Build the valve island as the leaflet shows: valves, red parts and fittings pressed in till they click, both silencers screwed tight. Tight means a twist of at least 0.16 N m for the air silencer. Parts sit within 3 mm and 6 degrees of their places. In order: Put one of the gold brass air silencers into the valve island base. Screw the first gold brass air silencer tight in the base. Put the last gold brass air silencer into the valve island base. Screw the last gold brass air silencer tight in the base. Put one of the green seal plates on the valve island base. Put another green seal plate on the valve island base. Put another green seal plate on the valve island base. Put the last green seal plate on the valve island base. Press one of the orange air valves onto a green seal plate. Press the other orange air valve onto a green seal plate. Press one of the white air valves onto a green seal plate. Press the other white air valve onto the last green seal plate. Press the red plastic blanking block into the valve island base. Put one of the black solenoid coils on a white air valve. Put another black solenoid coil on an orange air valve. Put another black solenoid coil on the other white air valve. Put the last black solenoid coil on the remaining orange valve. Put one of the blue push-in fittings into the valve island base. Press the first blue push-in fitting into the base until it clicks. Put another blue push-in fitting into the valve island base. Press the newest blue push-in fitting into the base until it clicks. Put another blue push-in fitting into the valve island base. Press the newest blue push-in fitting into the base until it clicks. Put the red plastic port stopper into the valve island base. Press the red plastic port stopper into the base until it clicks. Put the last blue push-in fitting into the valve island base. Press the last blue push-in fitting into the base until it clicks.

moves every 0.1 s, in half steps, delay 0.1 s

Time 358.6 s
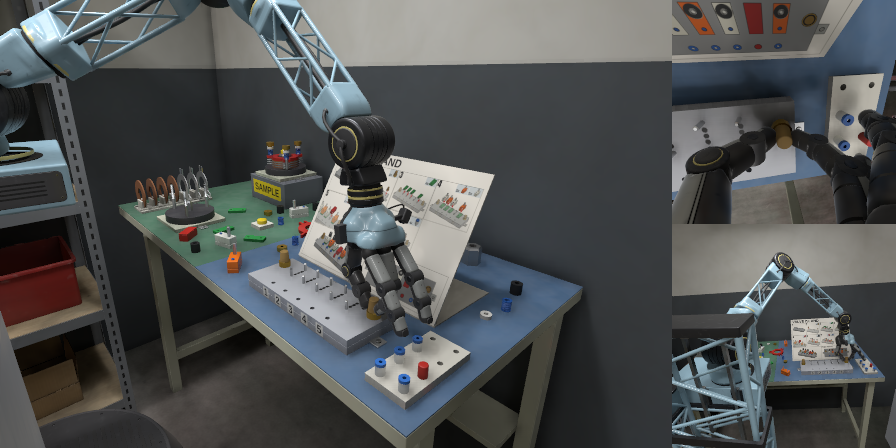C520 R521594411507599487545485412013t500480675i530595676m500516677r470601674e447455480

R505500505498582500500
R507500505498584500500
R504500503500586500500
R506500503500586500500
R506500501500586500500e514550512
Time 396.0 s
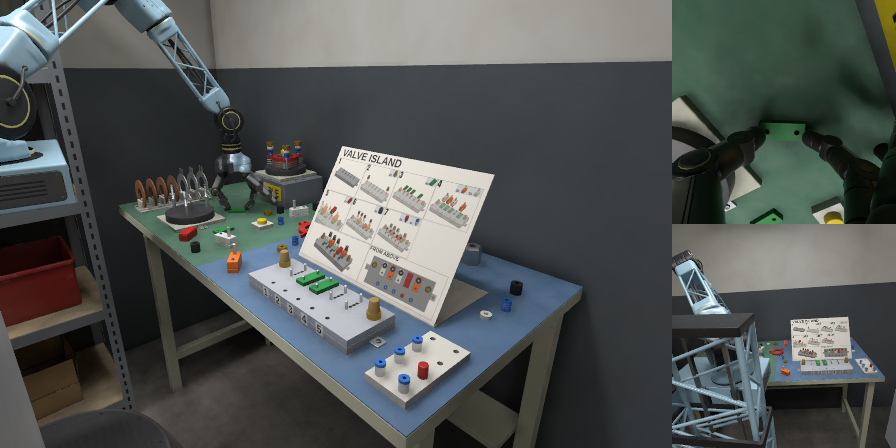C520 R420603581502600500599498512043t500466675i530623658m500532678r470625657e361441546

Ri500499500
Ri500502498
R500506500t500504500
hold
Rt500504500
Rt500504500
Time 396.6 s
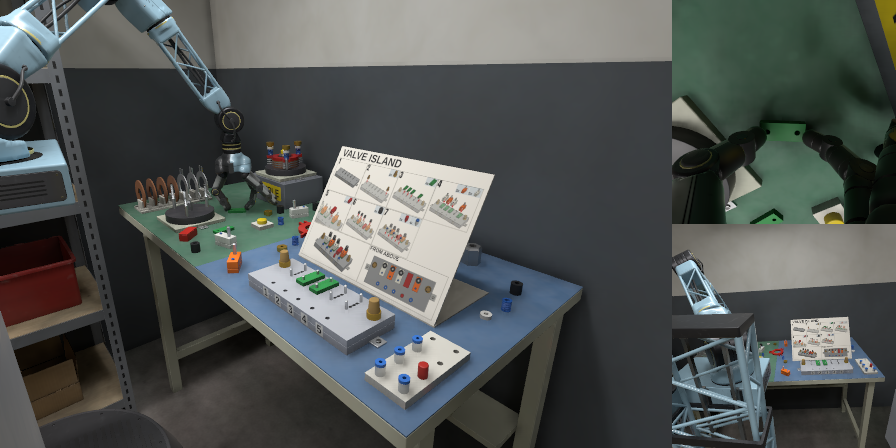C520 R420603581501600500599499512042t500468676i530622660m500533678r470625657e361441546

hold
Rt500504500
hold
Rt500504500
hold
Rt500501500m500499500
Rt500505499i500501499m500492498r500497502
R502504500i500499500r500495504
Ri500499501r500493505
R500504498t500505499i500499500m500493499r500495504
Rt500505499i500500499m500493499r500495504
R500502498t500506499i500499501m500492498r500496503
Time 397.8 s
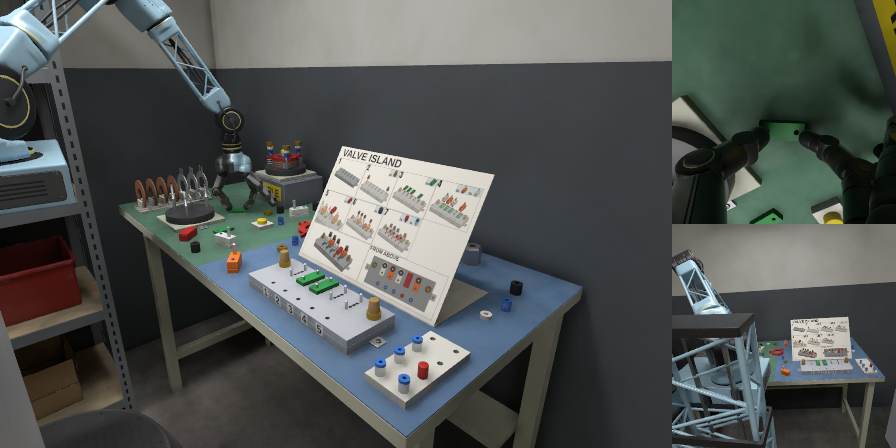C520 R421603582501600500599499512034t500471675i530618663m500528677r470617663e361441546

R500498498i500493505m500491498r500495504
R500492498t500507498m500490497r500494504
R498478498t500508498i500495503m500488497r500494504
R499460492500504500500i500495503m500487496r500494504
R506446465500514500500t500509497i500494504m500486496r500495503e481462474
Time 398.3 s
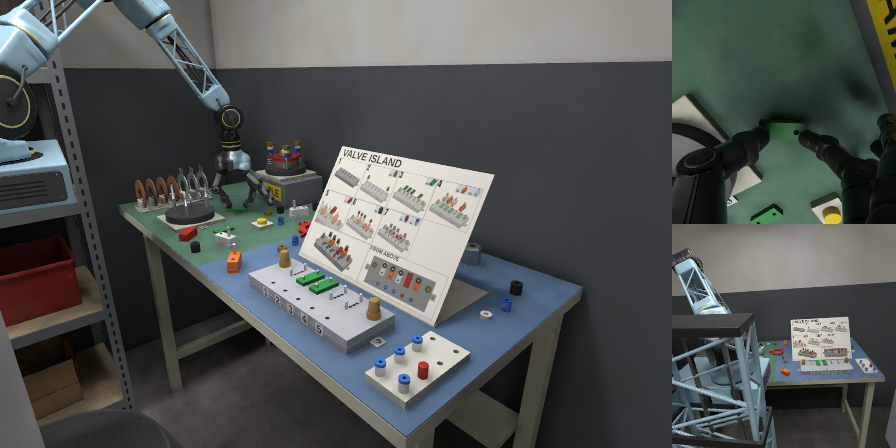C520 R420599581502600500599498511033t500471675i530611668m500528677r470609669e360437544

R518440435500524500500t500510497i500493504m500485495r500495503
R530448407500536500500
R544460391500546502500t500512496i500496502m500483494r500496502
R555472382498550502500t500513496i500496502m500482494r500496502e528470466
R561478381498552502500i500496502m500480493r500495503e531480474
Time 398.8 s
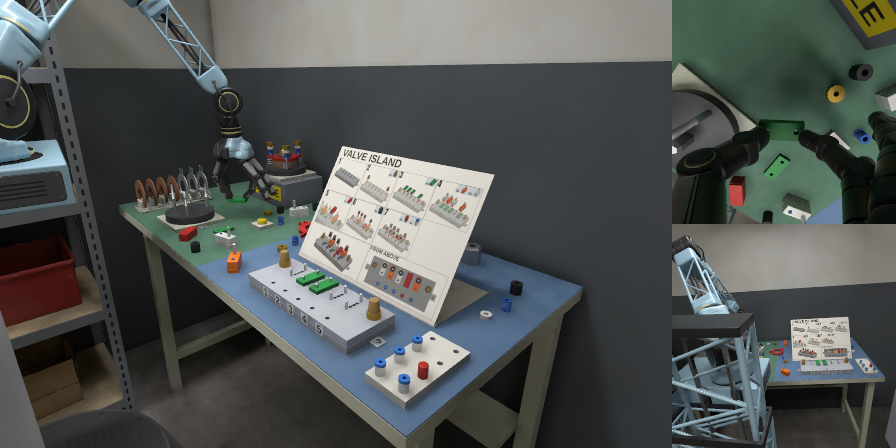C520 R428587561501600501598499482033t500471675i530603672m500528677r470603672e360427535

R559482383498552500500t500514496i500496502m500479493r500496503
R561484383498552500500t500515495i500496502m500478492r500496502
R565486383500552500500i500496502r500496502
R566486385500552500500e550498479
R566488385498552500500e549504486
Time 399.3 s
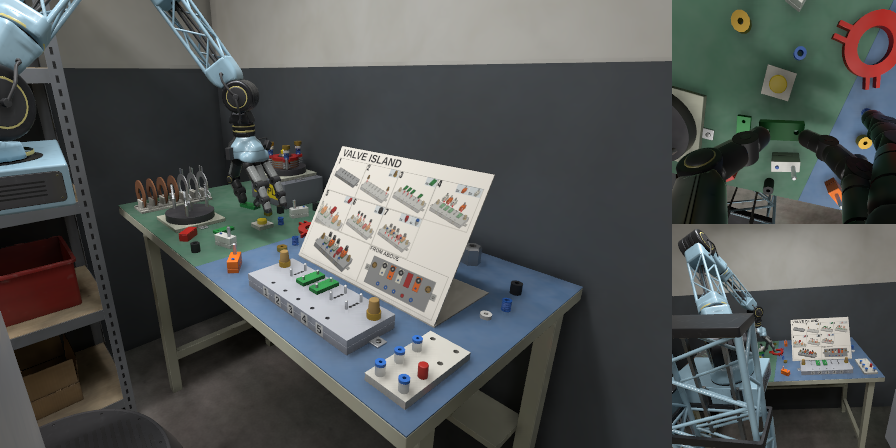C520 R446582527501600501577500436033t500471675i530597675m500528677r470597676e374422526

R566490387498552500500i500498501r500498501e553510487
R568490386498552500500e557514487
R568490384498552500500e561516486
R568492386500552500500e565520486
R570494386500552500500
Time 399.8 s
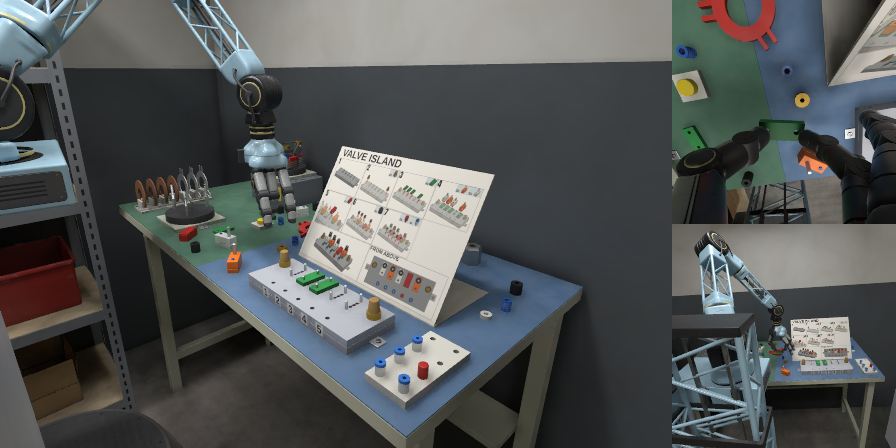C520 R463580498500600500539500408033t500471675i530595676m500528677r470595676e389426522

R572492386498552500500
R570492386498550500500
R568494388498550498500e572536481
R570496386498552498500e574542480
R572496390498552500500e577546474
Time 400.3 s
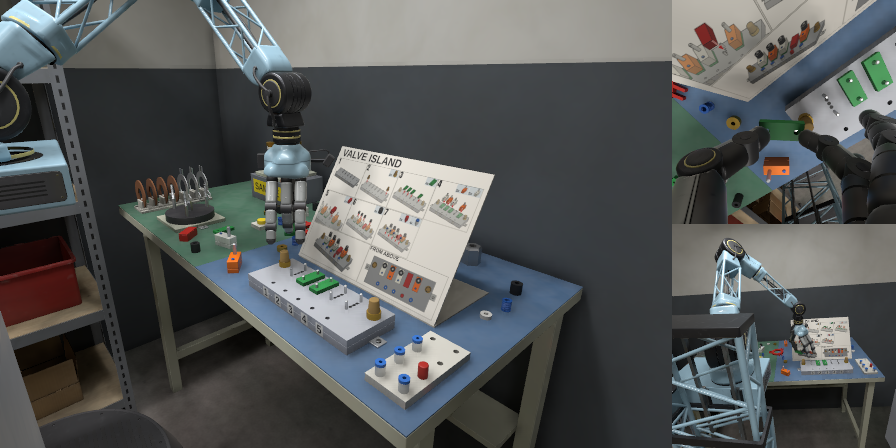C520 R481578468500600499493499400033t500471675i530595676m500528677r470595676e408434517

R572496388500552500500e580546467
R572498386500552498500e582550463
R570500388498552498500
R572504390498552498500
R573510392498550500500e580560445
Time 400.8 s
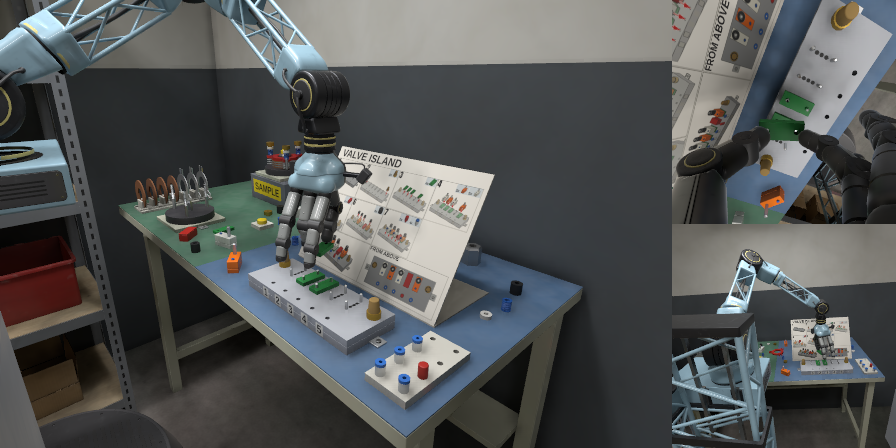C520 R500578439499600499448498415033t500471675i530595676m500528677r470595676e429447506

R565522399500546498500e576566446
R555536414500540498500
R533544447500526498500
R515544478
R503528496
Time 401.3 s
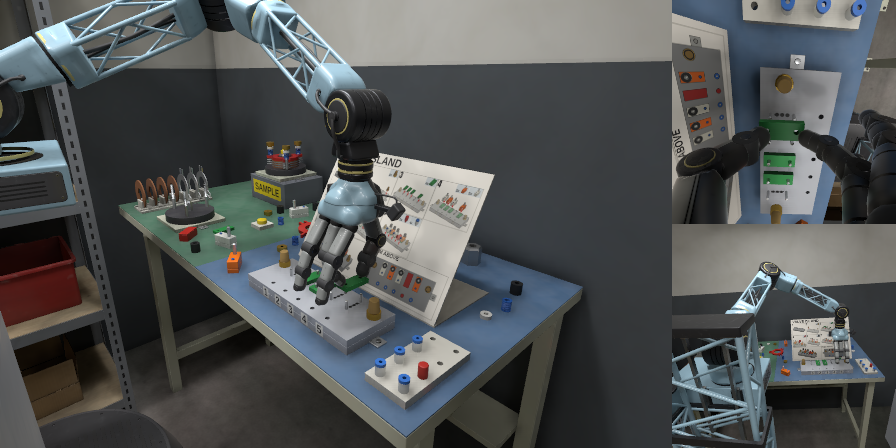C520 R512587421498600499425498434033t500471675i530595676m500528677r470595676e444462495

R500510502
hold
hold
R498502500500502498500
R498504498499502496500
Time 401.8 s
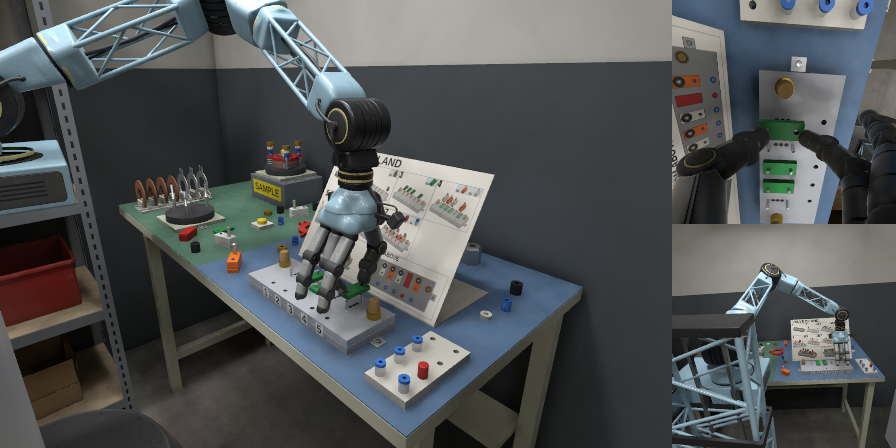C520 R512589421499600499425499434033t500471675i530595676m500528677r470595676e445462495

R498508498
R498510500
R498512500
R500510500
R500510500
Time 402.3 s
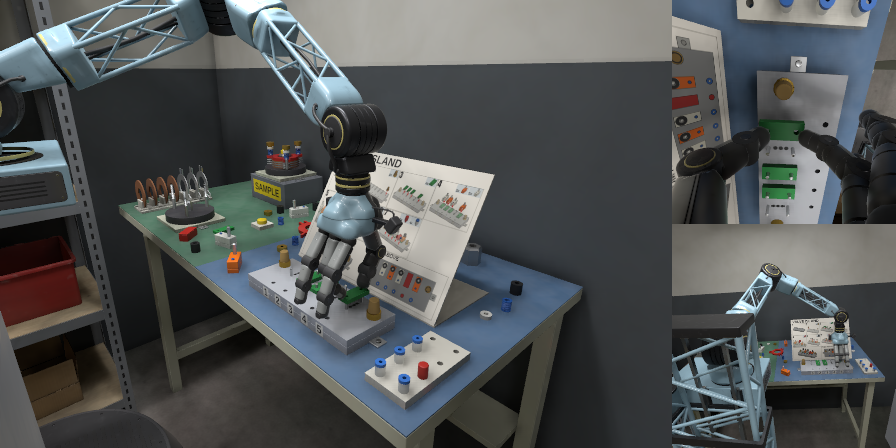C520 R512591421500600499425500434033t500471675i530595676m500528677r470595676e445462495

R500512500
R500512500
hold
R500502500
hold
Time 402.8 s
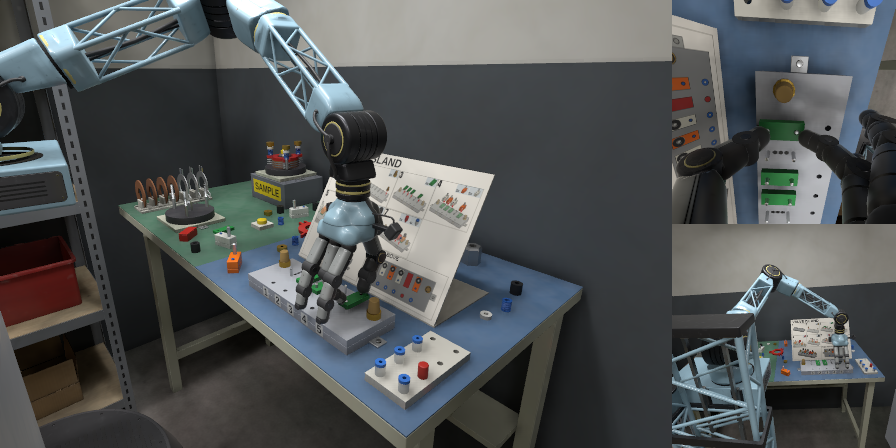C520 R512593421500600499425500434033t500471675i530595676m500528677r470595676e446464495

hold
R498502500t500514496i500501499m500480493r500502499
Rt500507498i500512494m500489497r500513493
Rt500498500i500521488m500499500r500517491
R500500500t500495501i500526483m500504501r500521487
R500498500t500494501m500505501r500516489
R500492500t500494501i500510492r500510492
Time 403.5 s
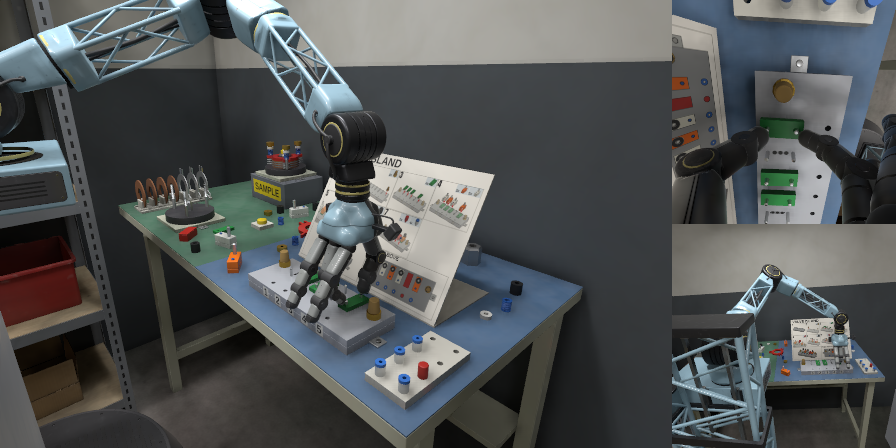C520 R512593421500600499425500434039t500468676i530621660m500530678r470618663e446464495

R498474502500498500500t500497500r500506494e491490509
R491458511498492500500t500499500r500505496
R472450536498472498500
R450454565498448498500t500501500
R431466588498430498500r500504496e423420546
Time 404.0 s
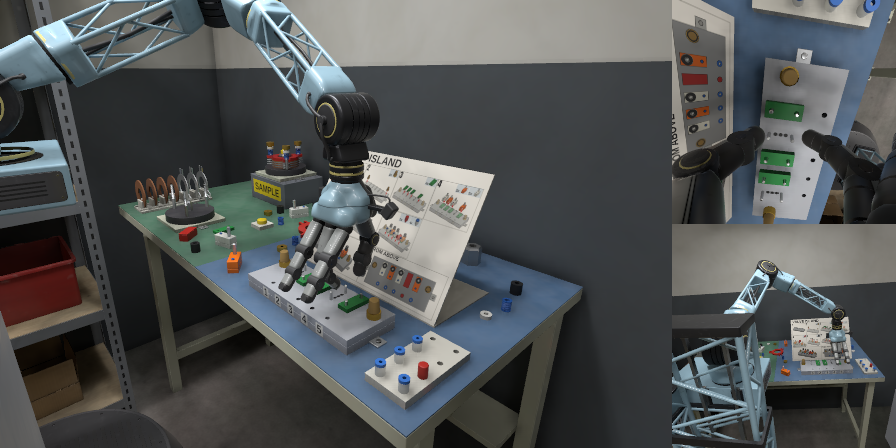C520 R508585426502600498435500424044t500465676i530625657m500532678r470622660e441458498

R422480599496422499500e416424549
R419490603494418499500e413426542
R419494603494416501500r500503497e414428533
R419498603494416501500e415434525
R419500605492416501500
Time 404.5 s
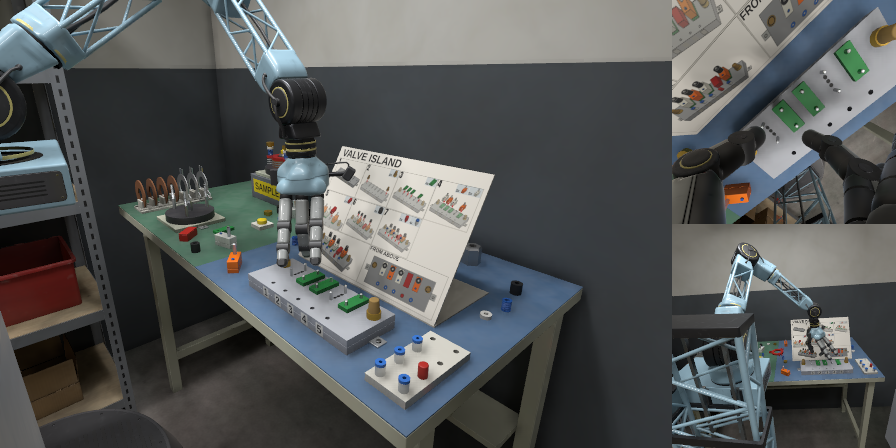C520 R488581451505600496501496400043t500466676i530625657m500532678r470621660e419437508

R417502604492418501500r500503497
R419502603492418503500
R419504603492418503500
R421504603492418503500r500503497e427462512
R417504604490418503500
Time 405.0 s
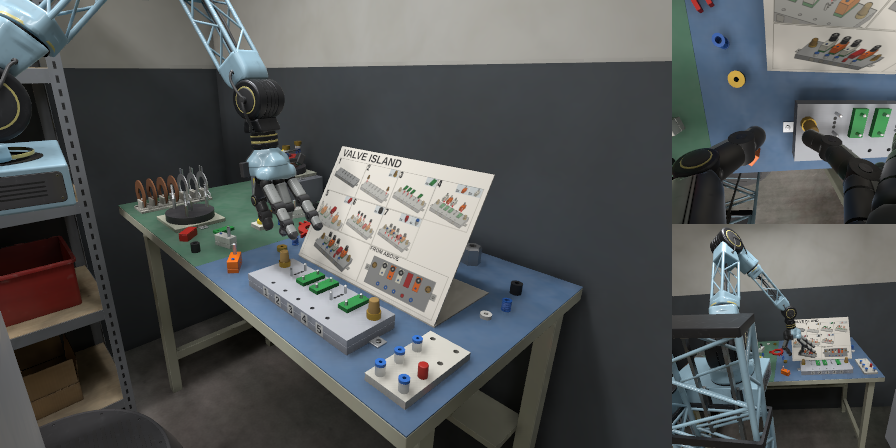C520 R465582481509599494575489434043t500466676i530625657m500532678r470620662e394420512

R419506603490418503500r500503497
R419506603490418503500r500503497
R420506601488418504500r500506494
R418508601488418504500
R419510603489418506500r500507494
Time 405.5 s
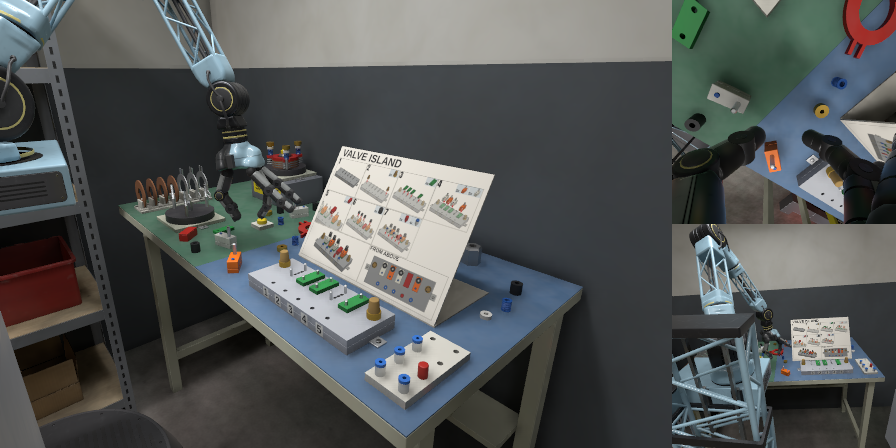C520 R443583508513599491599488505043t500466676i530625657m500532678r470618662e376415517

R420512601489418506500e430504535
R420514601487420506500r500504497e429512540
R424520597487424506500r500503497e440516538
R434528585489434506500
R457538556492456503500
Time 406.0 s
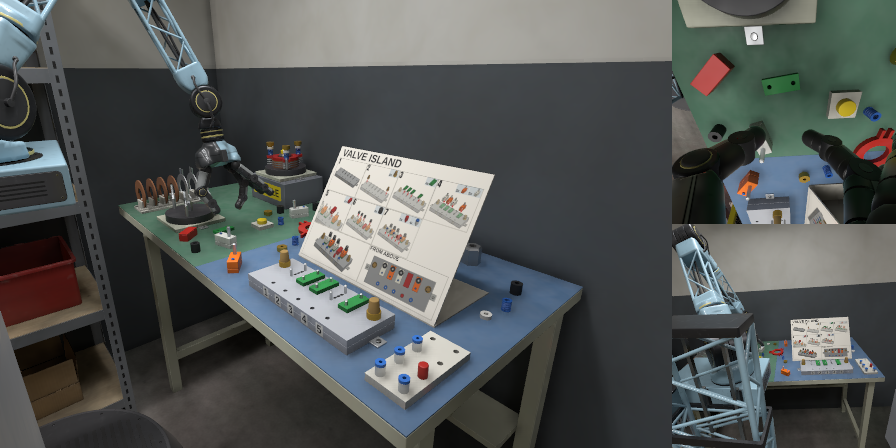C520 R424588533515598489573497568043t500466676i530625657m500532678r470624657e360419526

R478540531496476502500
R491528509
hold
hold
R500498498502500500500
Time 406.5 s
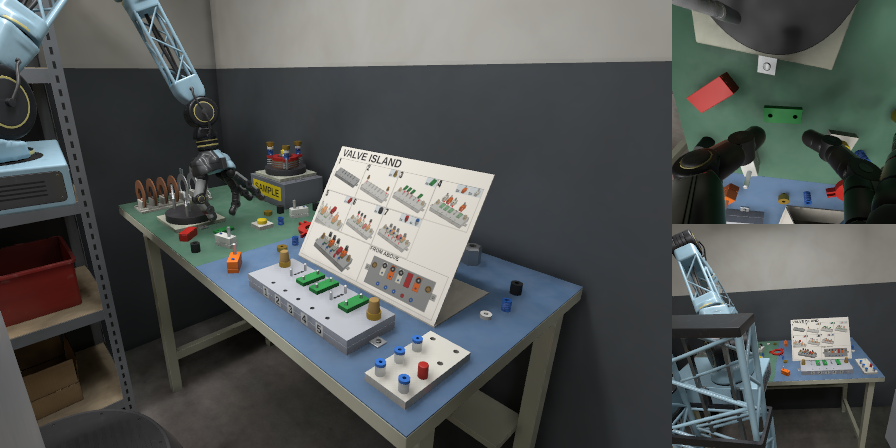C520 R420594537515598489565499576043t500466676i530625657m500532678r470625657e360422530

hold
hold
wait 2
R502500500
hold
hold
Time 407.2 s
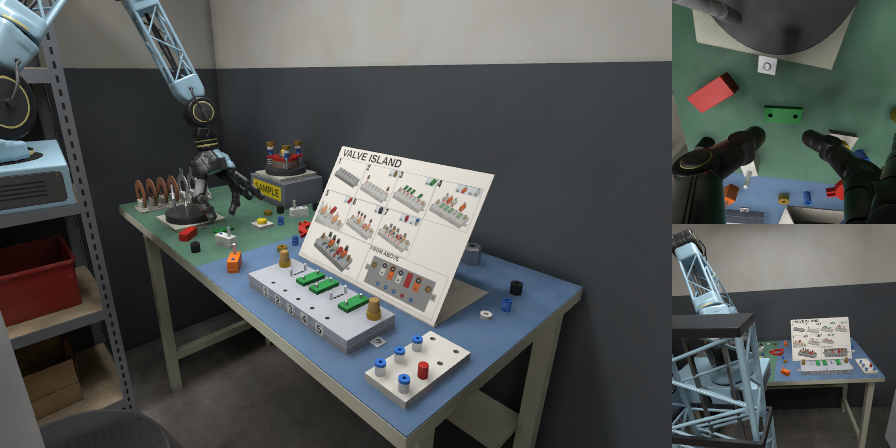C520 R421594537515598489565498576043t500466676i530625657m500532678r470625657e361422530

hold
R502518498
R504538498
R502548500
R500542502
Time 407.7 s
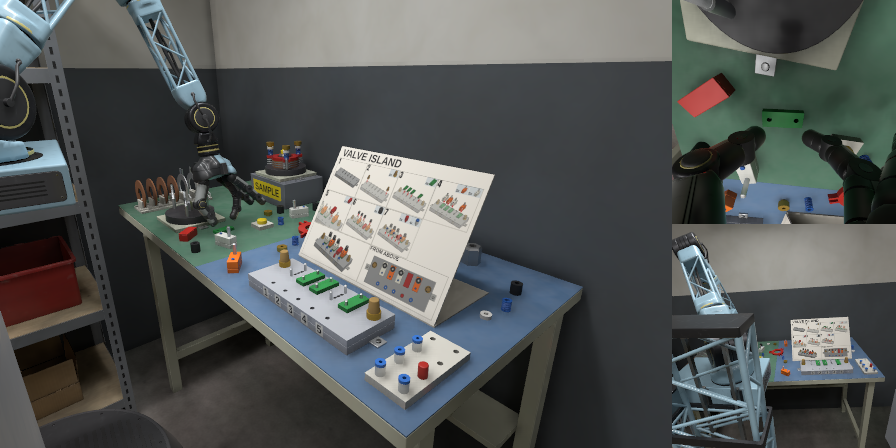C520 R421600537515598489565498576043t500466676i530625657m500532678r470625657e365426533

R498524500
hold
R500502500
hold
Rt500502500m500498500
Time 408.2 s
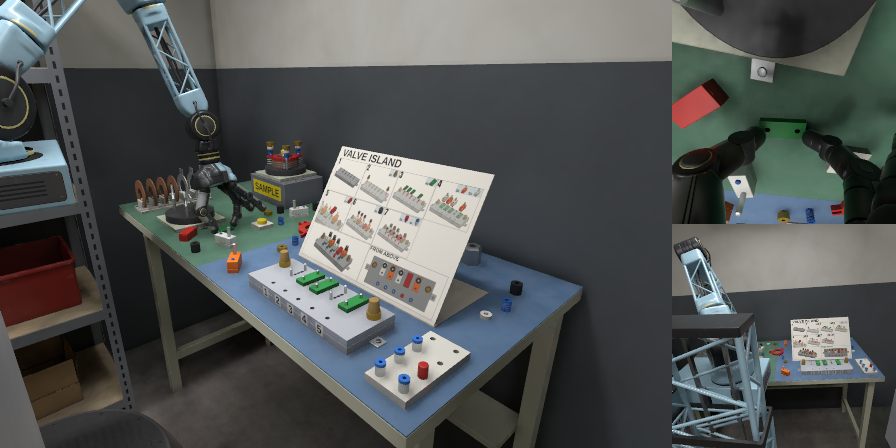C520 R421603536515598489565499576042t500467676i530625657m500532678r470625657e367428534

R502504500t500505500m500499500
R502506500
Rt500505500
Rt500505500
Rt500505500
Rt500506500
hold
Rt500506500
Rt500506500m500499500
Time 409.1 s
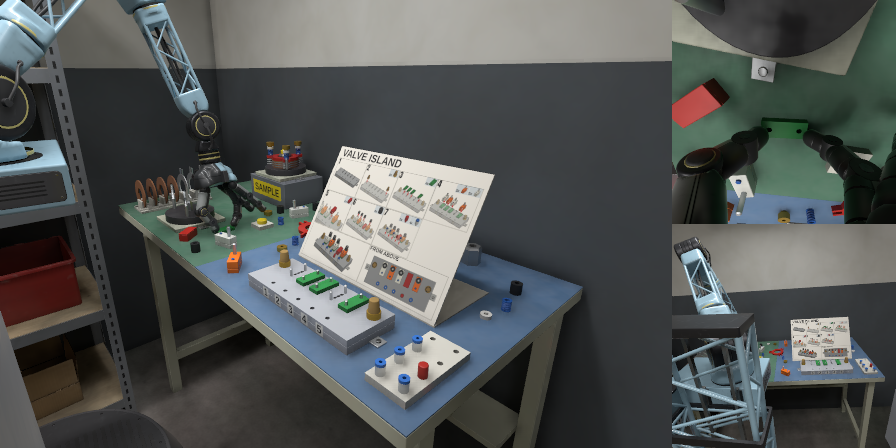C520 R421603536515598488565499576040t500470677i530625657m500533678r470625657e367428534

Rt500507499
R502504502t500507499
Rt500507499
hold
R500504500t500505500
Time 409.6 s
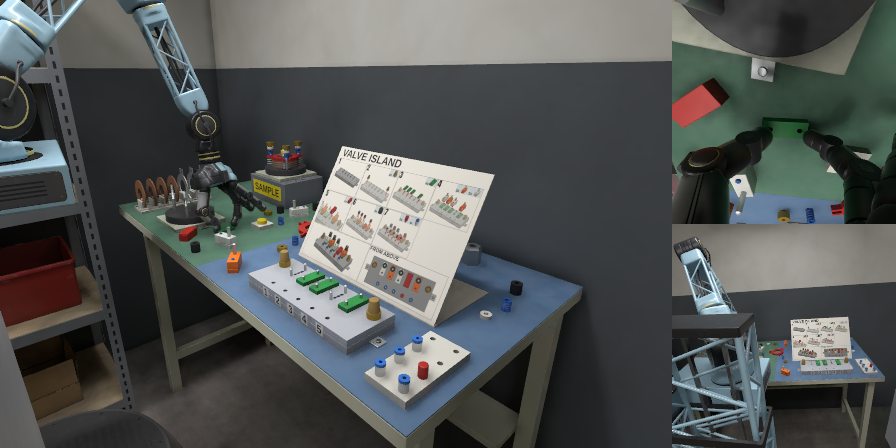C520 R421603536515598489565499576035t500475676i530625657m500533679r470625657e367428534

Rt500502499m500495498r500499501
R502502500t500508497i500496503m500485496r500495505
R502498502t500514495i500493506m500477493r500493506
R502492502t500516494i500493506m500474492r500493506
R502478500t500514495i500492506m500478493r500492506
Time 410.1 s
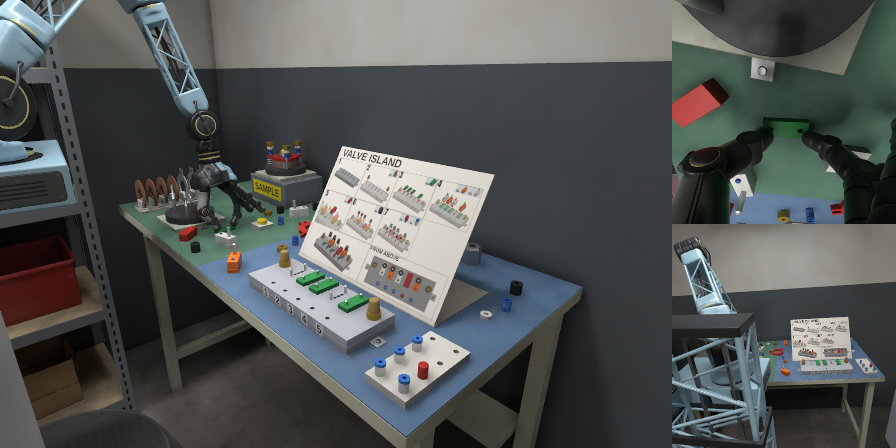C520 R421602537515598489565499576033t500476676i530620661m500532678r470620661e367428534

R508464497502504498500t500509497i500492506m500485496r500492506
R526450486506522499500t500507498i500492506m500488497r500492506
R545444474508544501500i500492505r500492505
R563450454512564500500t500508497i500492505m500487496r500492505
R565464439514578500500t500510497i500493504m500484496r500494504e539480463
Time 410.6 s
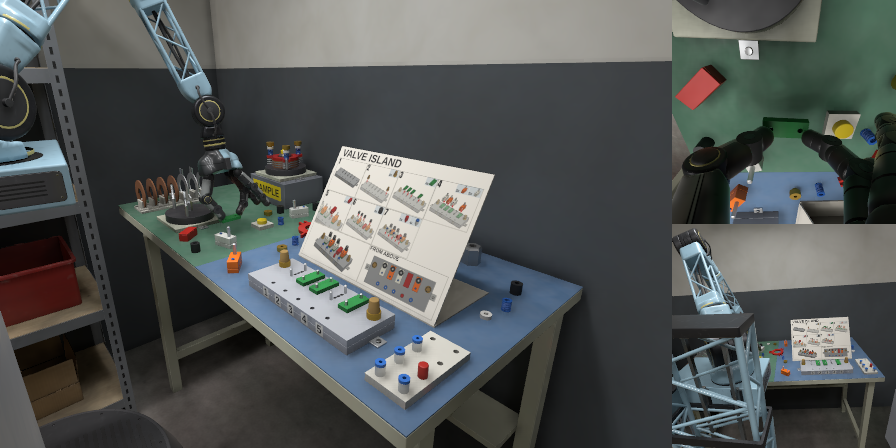C520 R428591533513599490579495560033t500475676i530608670m500532678r470608670e366421528

R566476431516584500500t500512496i500493504m500482495r500493504e548486466
R563480427514584502500t500513496m500479494r500496502e550492469
R561482426512584502500t500515495i500496502m500477493r500498501e551496473
R557486426513584504500t500516494i500497501m500474491r500498501e549500477
R557488424511584505500i500497501r500497501e548506484
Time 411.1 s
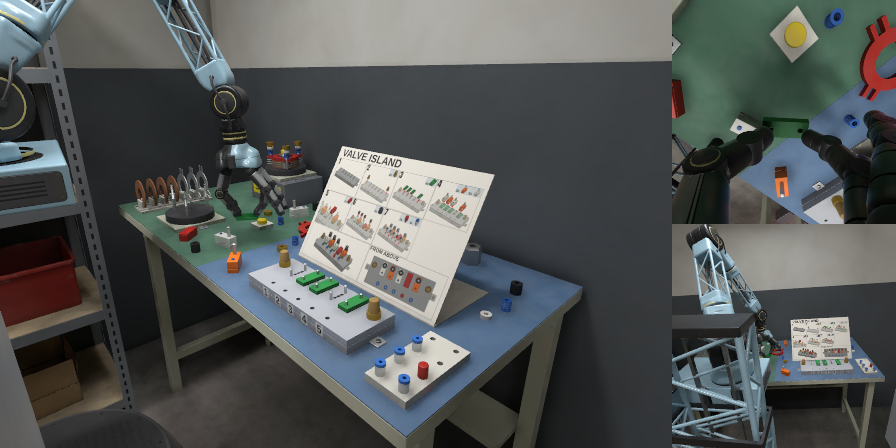C520 R445585513506600497598494481033t500476676i530599675m500532678r470601674e380418518

R556488422511586505500i500497501r500498501e547512488
R556488422509586507500i500497501r500498501
R554490422507584507500r500497501
R554492420505584509500
R552492421505584509500
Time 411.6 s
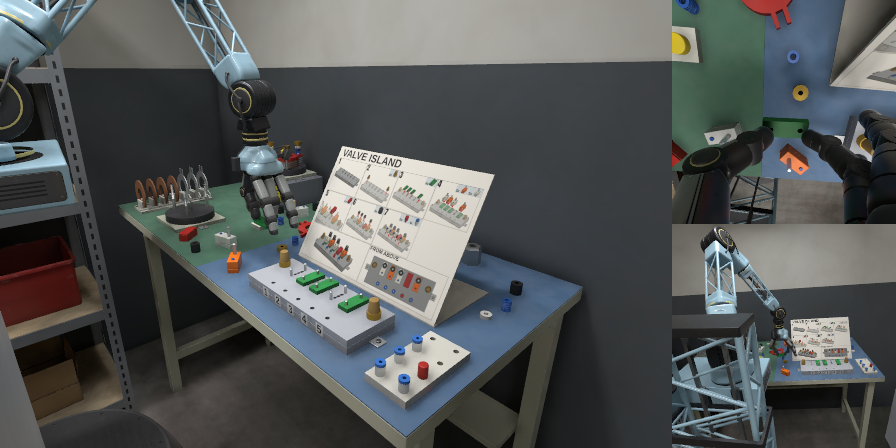C520 R459582493499600502556503417033t500475676i530595676m500532678r470596676e393422516

R552494419504584512500e557538501
R552494419502584512500e559544502
R550496421500584512500e564548500
R550496419500584512500e568548493
R550500417500584514500e573554488
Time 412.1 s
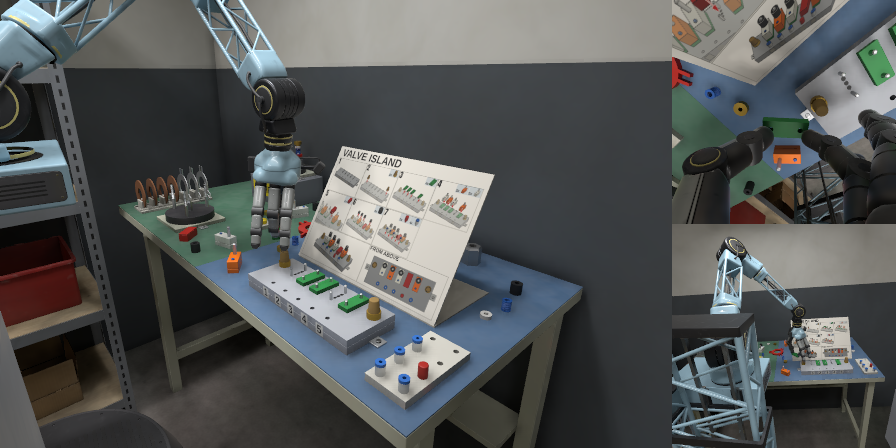C520 R473581472492599508482506402033t500475676i530595676m500532678r470595676e409433515

R548504417498584516500e575560484
R546514423496578515500e574562480
R540524432496566513500e570562479
R525534456499544508500e554552485
R511540478499520504500e535538491
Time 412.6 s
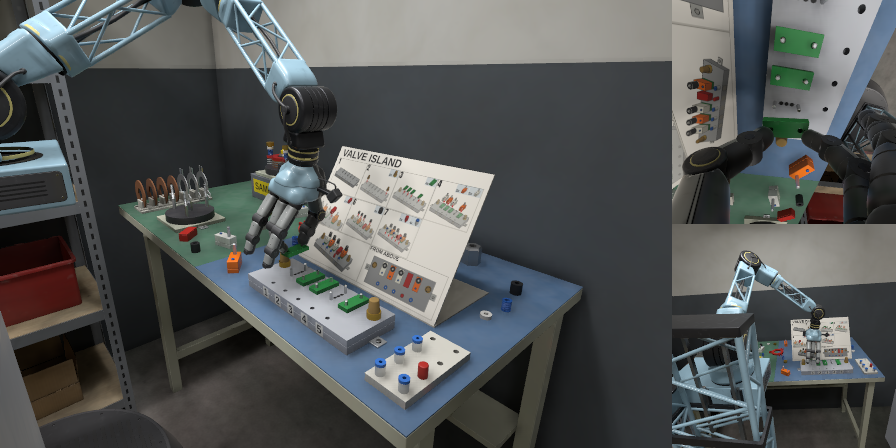C520 R483585454486598513427499431033t500476676i530595676m500532678r470595676e427448511

R503528496500506500500e516520498
Re504506499
Rt500512496i500499500m500482495r500498501
Rt500507498i500499501m500488497
hold
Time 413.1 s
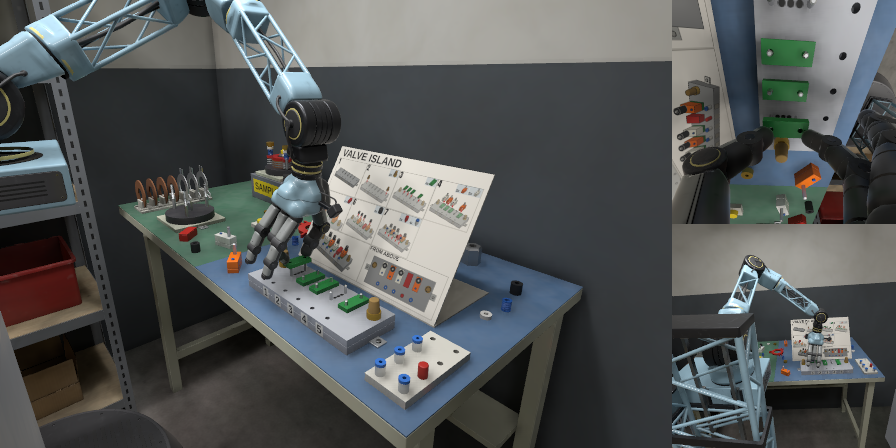C520 R483589454486598513426499433033t500475676i530594676m500532678r470594677e429451510

R500500502498500498500
R499502506496498497500r500500499
R499506506
R501510504
R502512498
R500512498
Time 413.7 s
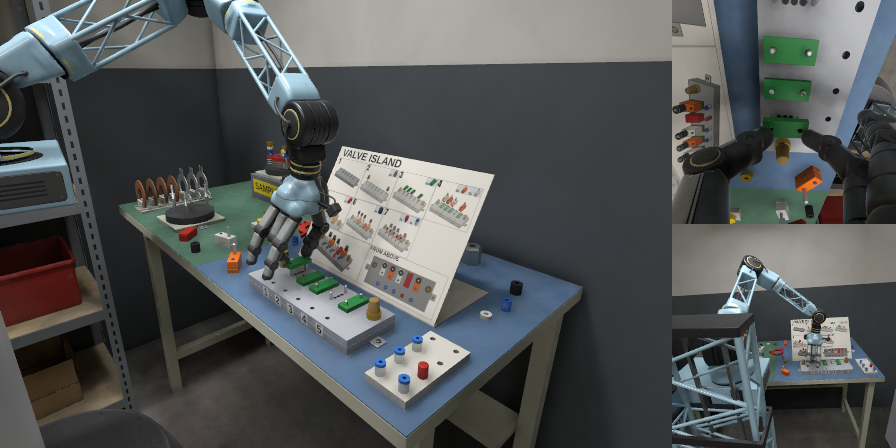C520 R484590454488599511426498433033t500475676i530594677m500532678r470594676e428452512

R498510500
R500512500i500501499r500501500
R500510500
hold
hold
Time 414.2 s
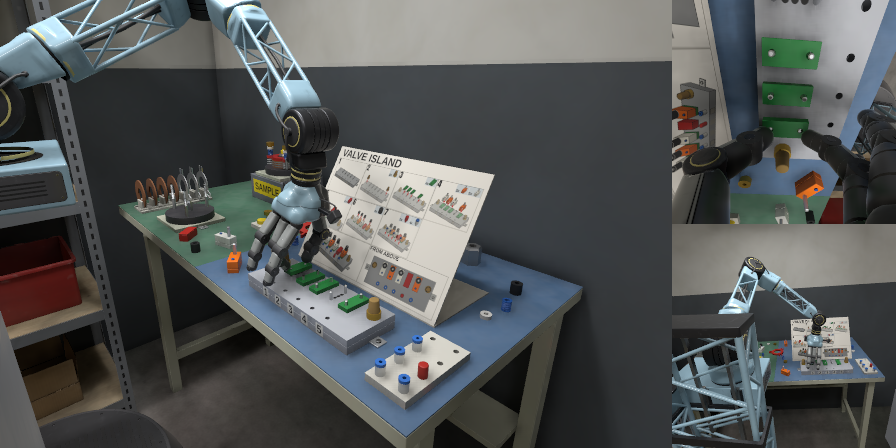C520 R484593454488599511426498433033t500475676i530594676m500531678r470595676e429453512

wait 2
R500500500m500489497
R500502500t500501499i500507497m500494498r500506497
Rt500488500i500517491m500505499r500516492
R500500500t500479500i500522487m500513500r500522487
R500496500t500478500m500515501r500517489
R500492500t500485500i500515489r500515489
